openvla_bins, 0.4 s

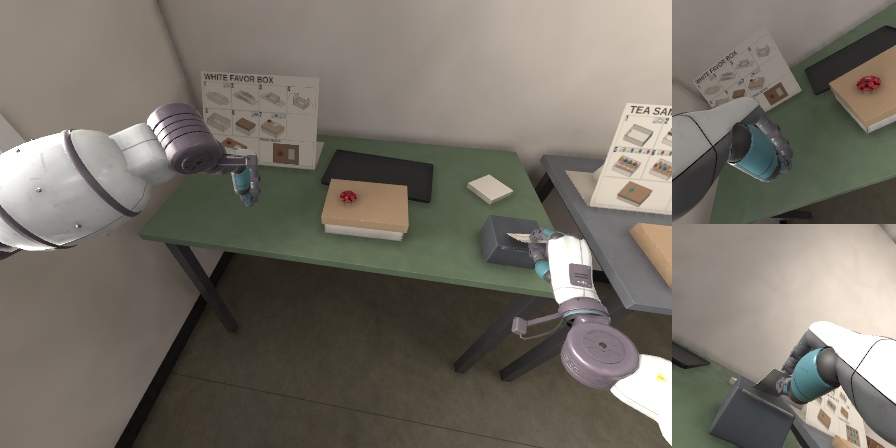R 451 44 624, 20 -22 95, 13 -96 -25, 0, tips 22 54 152, 25 70 154, 9 56 79. L -209 -65 675, 0 68 73, -6 73 -68, 0, tips 21 -50 153, 30 -65 154, 6 -63 153. Base. Head 0 47. Camera 1385, 0 -68 -73

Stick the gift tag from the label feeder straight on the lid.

120 141 93 128 128 128 0 128 128 128 128 128 128 128 128 128 128 128 128 128 128 128 1 128 128 128 128 128 128 128 128 128 128 128 128 128 128
